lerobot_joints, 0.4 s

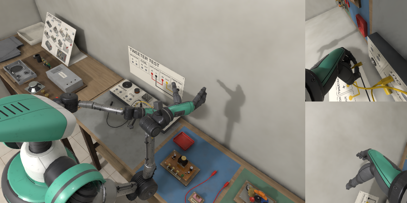R joints 54 15 2 126 5 -80 104, 563 -257 1337, 86 50 12, 51 -86 -5, 96, tips 15 -12 123, 21 106 124, 4 106 125, -13 107 122, -28 104 102. L joints 69 23 -79 82 2 -27 -12, 683 -36 912, 94 10 -33, -10 99 1, 2, tips 18 -34 106, 18 -56 109, 7 -45 64, -10 -43 56, -22 -41 51. Torso joints 238. Base. Camera 6 -599 1940, 49 47 -73, 70 -72 1
{"right_j1.pos": 54.2, "right_j2.pos": 14.6, "right_j3.pos": 2.2, "right_j4.pos": 126.4, "right_j5.pos": 4.8, "right_j6.pos": -79.5, "right_j7.pos": 104.3, "right_grip.pos": 100, "right_thumb_x.pos": 14.9, "right_thumb_y.pos": -12.0, "right_thumb_z.pos": 123.1, "right_index_x.pos": 21.1, "right_index_y.pos": 105.7, "right_index_z.pos": 124.2, "right_middle_x.pos": 3.9, "right_middle_y.pos": 106.3, "right_middle_z.pos": 125.3, "right_ring_x.pos": -12.5, "right_ring_y.pos": 106.7, "right_ring_z.pos": 121.6, "right_little_x.pos": -28.1, "right_little_y.pos": 104.4, "right_little_z.pos": 102.2, "left_j1.pos": 69.2, "left_j2.pos": 23.2, "left_j3.pos": -78.8, "left_j4.pos": 82.3, "left_j5.pos": 1.6, "left_j6.pos": -27.0, "left_j7.pos": -11.5, "left_grip.pos": 2, "left_thumb_x.pos": 17.9, "left_thumb_y.pos": -34.1, "left_thumb_z.pos": 106.3, "left_index_x.pos": 18.4, "left_index_y.pos": -56.4, "left_index_z.pos": 108.6, "left_middle_x.pos": 6.7, "left_middle_y.pos": -44.8, "left_middle_z.pos": 63.6, "left_ring_x.pos": -9.8, "left_ring_y.pos": -42.6, "left_ring_z.pos": 56.3, "left_little_x.pos": -21.9, "left_little_y.pos": -41.3, "left_little_z.pos": 51.1, "t1.pos": 238.1, "forward.pos": 0.0, "left.pos": 0.0, "turn_left.pos": 0.0}

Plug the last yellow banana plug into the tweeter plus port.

{"right_j1.pos": 54.2, "right_j2.pos": 14.6, "right_j3.pos": 2.2, "right_j4.pos": 126.4, "right_j5.pos": 4.8, "right_j6.pos": -79.5, "right_j7.pos": 104.3, "right_grip.pos": 100, "right_thumb_x.pos": 14.9, "right_thumb_y.pos": -12.0, "right_thumb_z.pos": 123.1, "right_index_x.pos": 21.1, "right_index_y.pos": 105.6, "right_index_z.pos": 124.3, "right_middle_x.pos": 3.9, "right_middle_y.pos": 106.3, "right_middle_z.pos": 125.3, "right_ring_x.pos": -12.6, "right_ring_y.pos": 106.7, "right_ring_z.pos": 121.6, "right_little_x.pos": -28.1, "right_little_y.pos": 104.3, "right_little_z.pos": 102.2, "left_j1.pos": 68.0, "left_j2.pos": 23.4, "left_j3.pos": -78.3, "left_j4.pos": 82.3, "left_j5.pos": 0.1, "left_j6.pos": -26.7, "left_j7.pos": -11.2, "left_grip.pos": 0, "left_thumb_x.pos": 17.3, "left_thumb_y.pos": -36.1, "left_thumb_z.pos": 105.2, "left_index_x.pos": 18.7, "left_index_y.pos": -53.2, "left_index_z.pos": 107.0, "left_middle_x.pos": 6.7, "left_middle_y.pos": -43.9, "left_middle_z.pos": 65.6, "left_ring_x.pos": -9.8, "left_ring_y.pos": -42.6, "left_ring_z.pos": 58.3, "left_little_x.pos": -21.0, "left_little_y.pos": -41.3, "left_little_z.pos": 52.9, "t1.pos": 238.1, "forward.pos": 0.0, "left.pos": -0.2, "turn_left.pos": 0.0}
